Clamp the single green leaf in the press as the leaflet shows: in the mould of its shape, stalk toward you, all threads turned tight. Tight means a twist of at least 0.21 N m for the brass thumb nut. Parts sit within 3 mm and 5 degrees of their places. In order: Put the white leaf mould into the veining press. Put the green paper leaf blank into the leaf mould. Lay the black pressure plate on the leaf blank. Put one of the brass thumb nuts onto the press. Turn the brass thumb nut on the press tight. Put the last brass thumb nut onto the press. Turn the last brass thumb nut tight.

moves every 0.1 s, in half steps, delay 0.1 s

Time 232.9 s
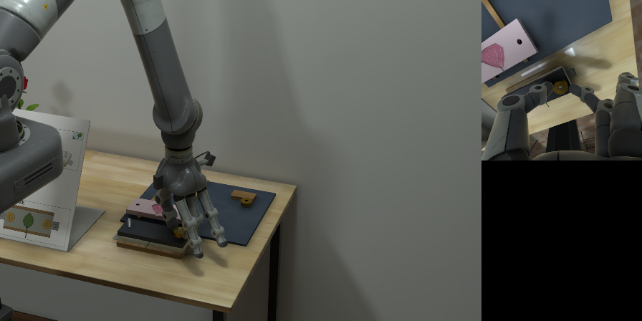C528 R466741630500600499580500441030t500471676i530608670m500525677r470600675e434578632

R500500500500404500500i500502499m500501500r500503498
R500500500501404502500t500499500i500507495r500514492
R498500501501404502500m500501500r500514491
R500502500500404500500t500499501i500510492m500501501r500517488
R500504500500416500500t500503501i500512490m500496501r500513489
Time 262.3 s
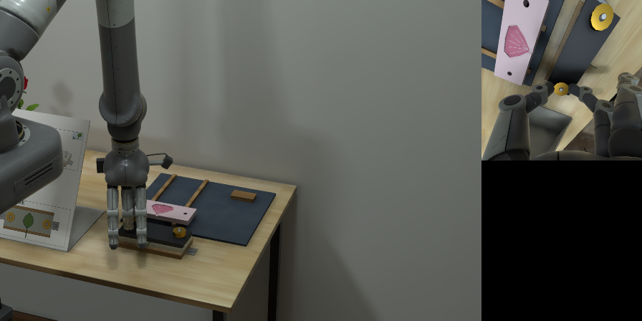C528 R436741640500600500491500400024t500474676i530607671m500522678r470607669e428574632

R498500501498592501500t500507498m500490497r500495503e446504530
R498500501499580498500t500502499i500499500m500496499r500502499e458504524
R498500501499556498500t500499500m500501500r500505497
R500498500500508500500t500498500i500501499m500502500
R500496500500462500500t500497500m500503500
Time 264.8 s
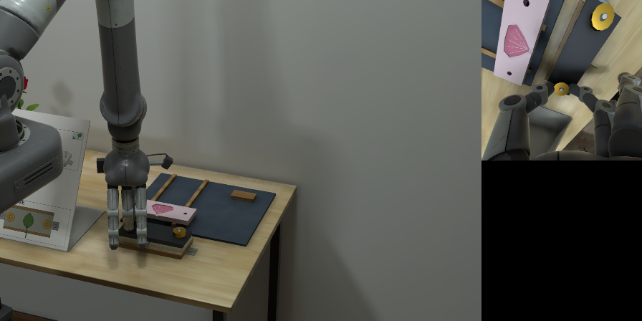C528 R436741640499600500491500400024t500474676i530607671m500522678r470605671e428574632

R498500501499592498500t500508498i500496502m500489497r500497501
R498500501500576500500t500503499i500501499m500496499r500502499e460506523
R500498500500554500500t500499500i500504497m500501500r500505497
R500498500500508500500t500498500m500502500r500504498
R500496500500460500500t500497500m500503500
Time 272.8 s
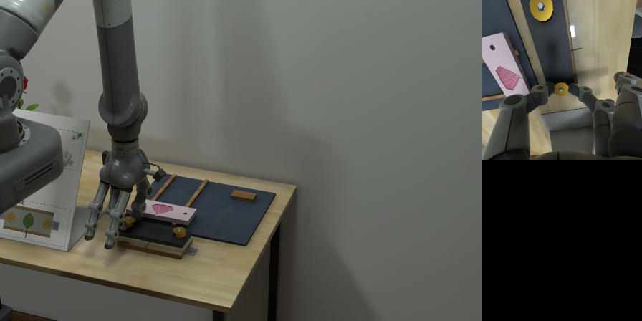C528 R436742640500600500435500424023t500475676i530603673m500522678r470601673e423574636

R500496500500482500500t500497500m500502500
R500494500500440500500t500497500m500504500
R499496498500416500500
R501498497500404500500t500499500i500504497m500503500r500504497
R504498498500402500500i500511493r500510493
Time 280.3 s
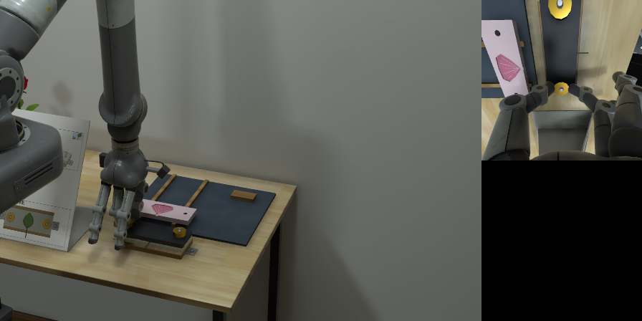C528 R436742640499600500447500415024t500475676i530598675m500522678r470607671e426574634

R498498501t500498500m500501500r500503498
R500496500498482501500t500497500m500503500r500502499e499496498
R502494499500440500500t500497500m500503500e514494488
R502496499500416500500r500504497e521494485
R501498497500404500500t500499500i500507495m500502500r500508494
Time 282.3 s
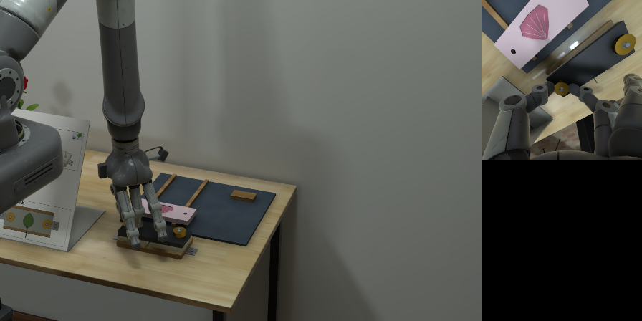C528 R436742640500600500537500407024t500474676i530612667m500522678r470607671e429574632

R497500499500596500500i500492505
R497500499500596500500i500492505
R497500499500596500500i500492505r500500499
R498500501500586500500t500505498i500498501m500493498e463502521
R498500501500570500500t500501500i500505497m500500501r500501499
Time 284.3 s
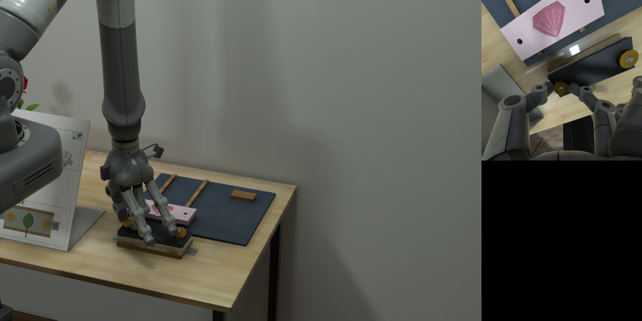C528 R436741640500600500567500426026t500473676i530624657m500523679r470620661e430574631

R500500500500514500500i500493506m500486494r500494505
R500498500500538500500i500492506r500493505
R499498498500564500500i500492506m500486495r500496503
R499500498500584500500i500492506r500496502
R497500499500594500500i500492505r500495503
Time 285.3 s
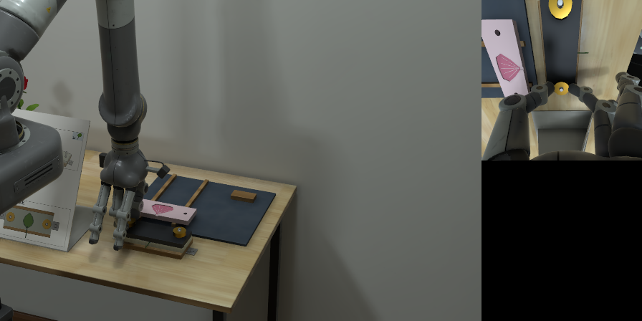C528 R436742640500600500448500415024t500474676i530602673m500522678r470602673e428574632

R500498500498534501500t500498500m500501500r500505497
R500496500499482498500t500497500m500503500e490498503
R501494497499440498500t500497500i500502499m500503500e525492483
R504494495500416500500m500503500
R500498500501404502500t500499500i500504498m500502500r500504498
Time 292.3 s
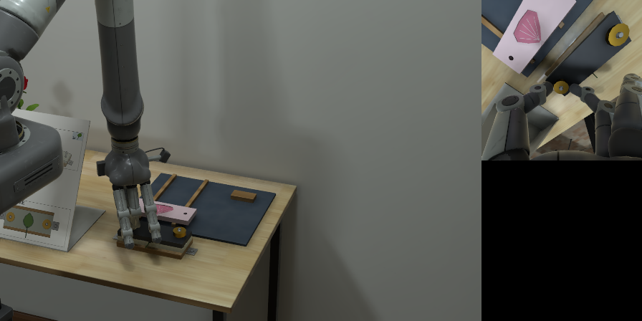C528 R436741640500600500554500416028t500472676i530617663m500523678r470615665e429574632

R500502500501478502500t500503499m500495498
Rt500513496i500503498m500482493r500501499
Rt500521492i500499501m500470486r500495504
Rt500522491i500494504m500467484r500492507
R500500500500512500500i500491507m500467484r500492506
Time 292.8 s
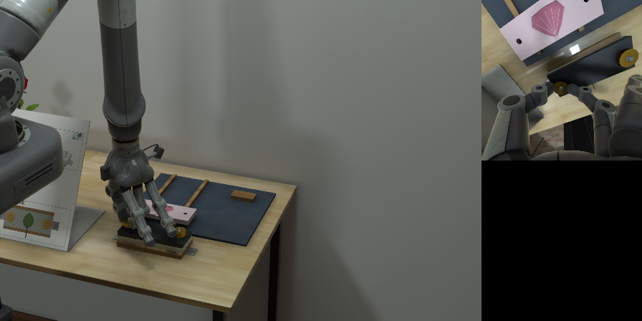C528 R436742640499600500567500426021t500475675i530620662m500520677r470618663e430574631

R500500500500532500500t500521492i500492506r500494504
R500498500499546498500i500492505r500495503
R500498500499552498500i500494504r500493504
R500500500500552500500i500495503r500492505
R500500500500554500500i500494503r500492505
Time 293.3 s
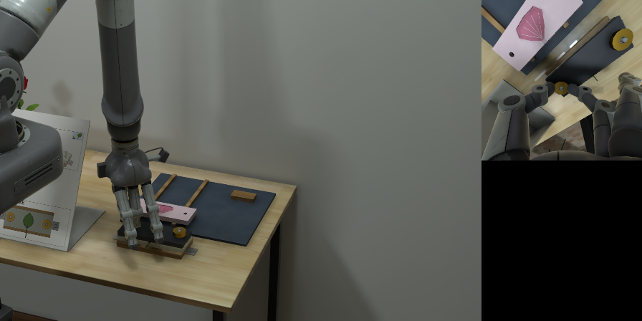C528 R436742640500600500536500407021t500476674i530607670m500520677r470607670e429574632

R500500500500554500500
R500500500500554500500i500495502
R500500500500554500500i500495503
R500500500500554500500i500494503
R500500500500554500500
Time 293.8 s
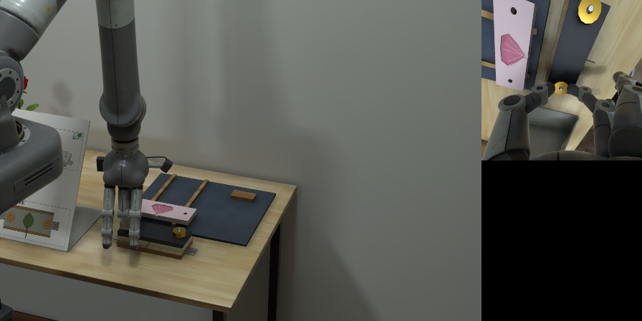C528 R436742640500600500489500401021t500476674i530600674m500520677r470601674e429574632

R500498500500554500500e487500509
R500500500500544500500e483500511
R500500500499528498500e489500505
R500498500500514500500e494500501
Re496500502
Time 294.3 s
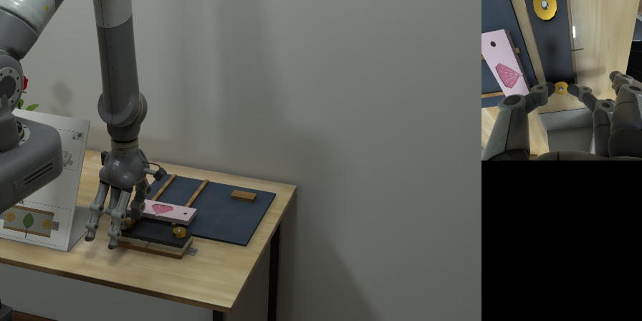C528 R435742640500600500447500415021t500476674i530596676m500520677r470600674e427574633

Re498500501
R500500500e500500500
Re498500501
Re498500501
Re500500500
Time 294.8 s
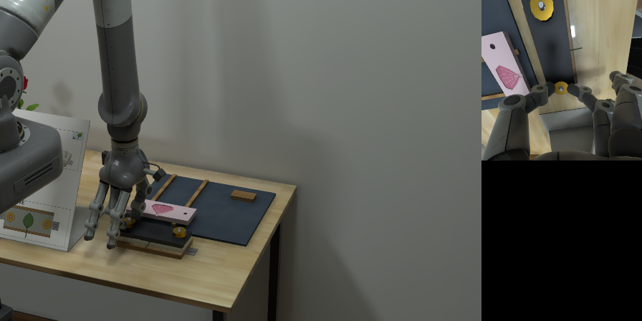C528 R435742640500600500447500415021t500476674i530596676m500520677r470601674e426574633

Re500500500
Re498500501
R500500500500512500500e482502509
R500500500500534500500
R500500500499548498500e467504519
R500500500498552501500
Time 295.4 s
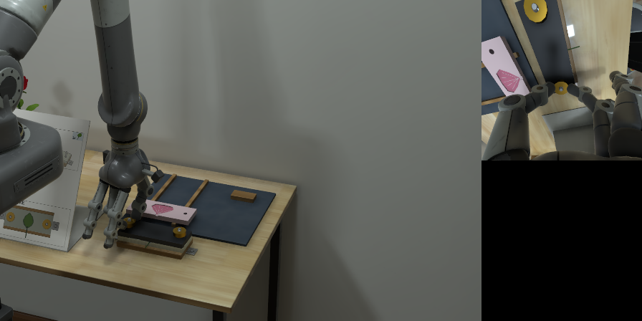C528 R435742640500600500433500425021t500476674i530596676m500520677r470600674e422575636

R498500501500544500500
R500500500500528500500e488502504
R500500500500514500500
R500500500
hold
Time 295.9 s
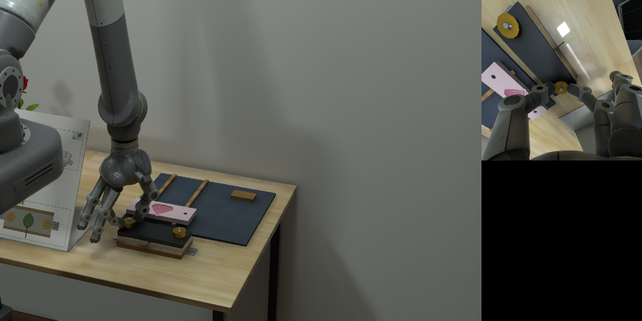C528 R435742640500600500415500447021t500476674i530596676m500520677r470600674e419575637

hold
Rt500510497m500482493
Rt500499500m500499500
R500498500t500499500m500501500
Rt500497500m500502500
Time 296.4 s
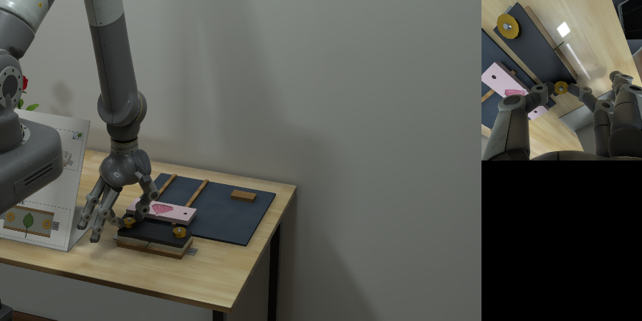C528 R435741640500600500415500447024t500474675i530596676m500522678r470600674e419575637

Rm500502500
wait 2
Ri500508496m500502500r500507496
R500500500500480500500i500517491m500503500r500514491
R502498499500444500500t500499501i500520488r500518488
R502496499500418500500i500518487m500502500r500516488e529494483
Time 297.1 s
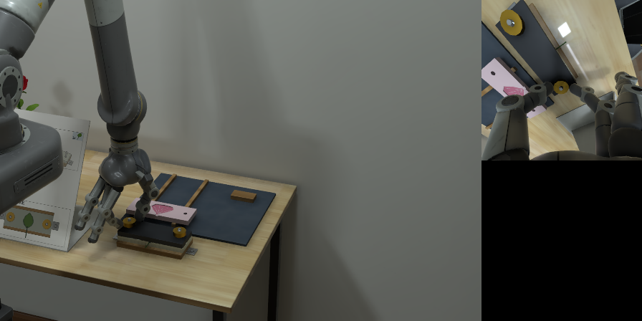C528 R435741640500600500428500431031t500472675i530611668m500526678r470613667e420574636

R501498497500410500500t500498501i500513490
R501500497500410500500i500509493r500506494
R500500500500410500500i500505496r500504497
R500500500501410502500
R500500500501412502500i500501499
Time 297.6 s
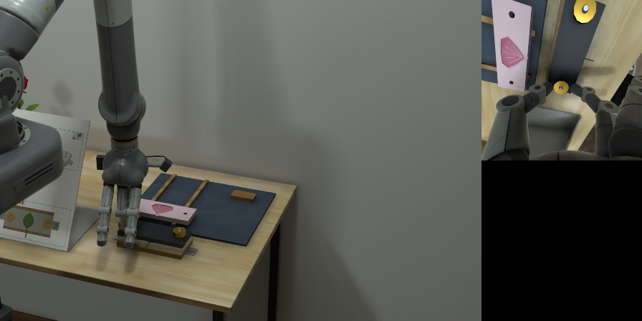C528 R435741640500600500499500400033t500470676i530624658m500527678r470624658e427573632

R502500499500412500500t500505500m500496500
R501502502500412500500
R501504502500432500500t500505500m500496500
R500502500500470500500t500505500m500496500
Rt500501500m500496500
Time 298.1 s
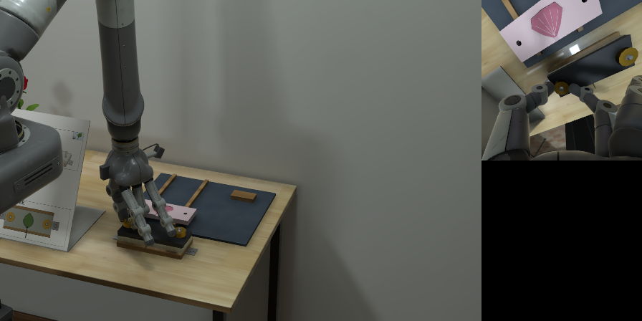C528 R436741640500600500567500426026t500474676i530623658m500523678r470625657e429574632

Rt500504499i500501499m500495499
Rt500513495i500498501m500481493r500495504
Rt500521491i500495505m500469486r500493506
Rt500524490i500492506m500466483r500493506
Rt500524490i500493506m500466483r500492506
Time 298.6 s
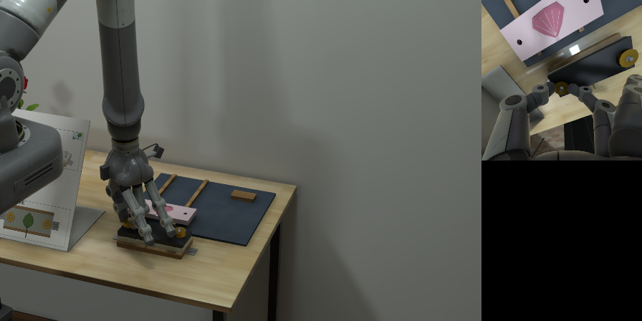C528 R436741640500600500567500425021t500476675i530618663m500521678r470620661e429574632

Ri500492506r500492506
Ri500492505r500492506
Ri500493505r500492505
Ri500495503r500492505
R499500498500510500500i500495503r500493504
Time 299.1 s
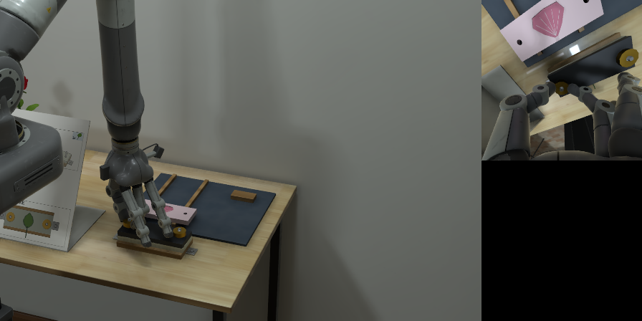C528 R436741640500600500566500425021t500477675i530607671m500521677r470608670e429574632

R499500498500532500500i500499501r500493504
R499500498500548500500i500498501r500494503
R499500498500552500500
R502500499500544500500i500501499r500496502
R502500499500528500500i500499500r500496501
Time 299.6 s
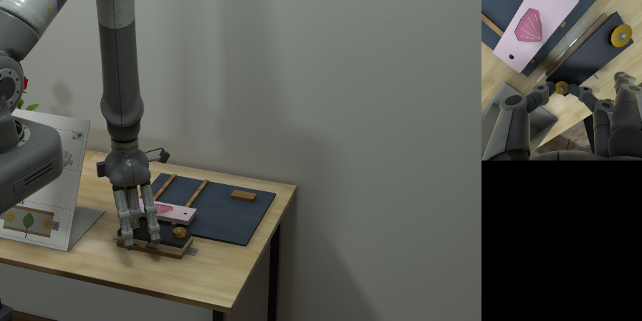C528 R436741640500600500534500406021t500477675i530603673m500521677r470599675e429574631

R502500499500516500500
Ri500497502r500497501
Ri500496502
hold
Ri500499500
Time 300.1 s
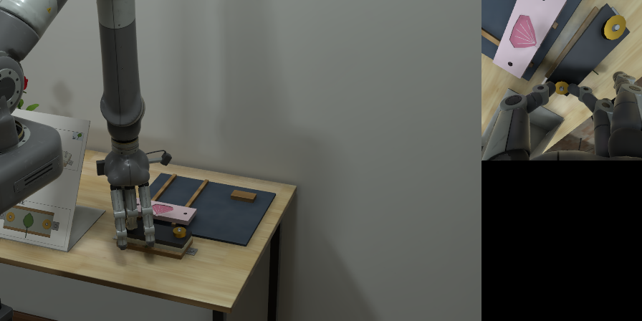C528 R436741640500600500528500404021t500477675i530600675m500521677r470595676e430574631

Rt500512496m500482493
Rt500501500i500502499m500499500
Rt500498500m500501500
Rt500498500m500502500
R500500500t500497500m500503500
Rt500495500i500507496m500506500r500509496
Rt500494500i500515490r500517491
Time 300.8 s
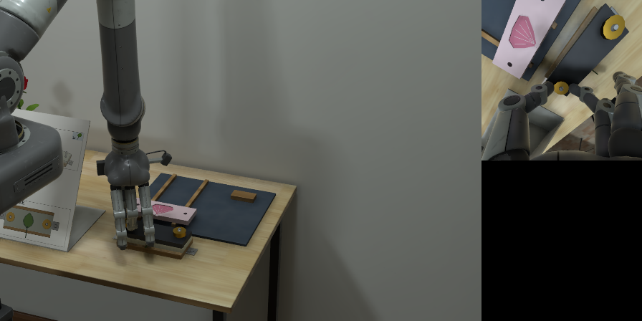C528 R436741640500600500528500404027t500473676i530601674m500524678r470594676e430574631

Rt500496500i500516489r500520488
Ri500515489r500516489
Ri500511492r500514489
R500496500i500507494r500510492
R500486500i500504497
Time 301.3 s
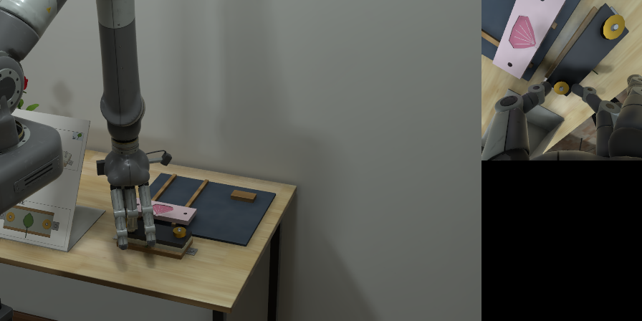C528 R436741640500600500527500404038t500468676i530622659m500529678r470619661e429574631

R500470500r500504497
R500450500
R498432501e420446493
R500420500e409440484
R500422500e415446478
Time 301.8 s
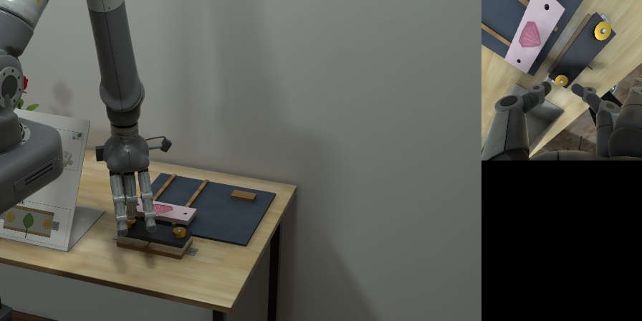C528 R436730640500600500527500404038t500468676i530625657m500529678r470625657e417565630

R499432498e432456476
R500450500e452470482
R500470500e470484489
R500484500e482494496
Re493498499
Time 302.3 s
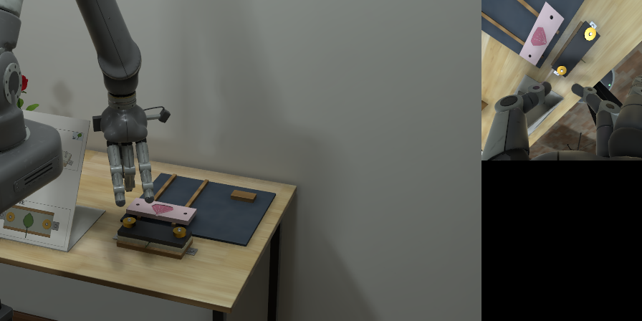C528 R436714640500600500527500404038t500468676i530625657m500529678r470625657e401553624

hold
hold
hold
hold
hold
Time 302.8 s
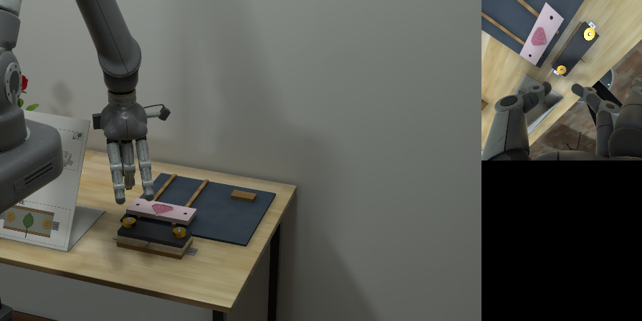C528 R436713640500600500527500404038t500468676i530625657m500529678r470625657e401553624

hold
hold
hold
hold
hold
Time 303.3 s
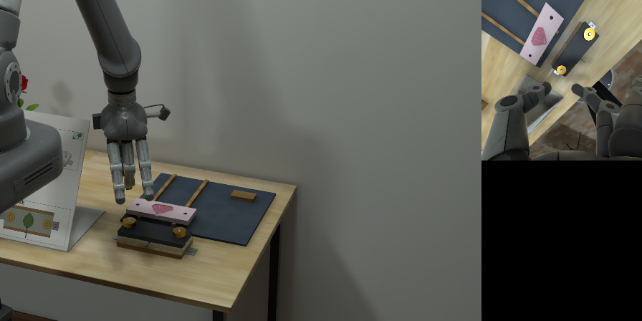C528 R436713640500600500527500404038t500468676i530625657m500529678r470625657e401553624

done
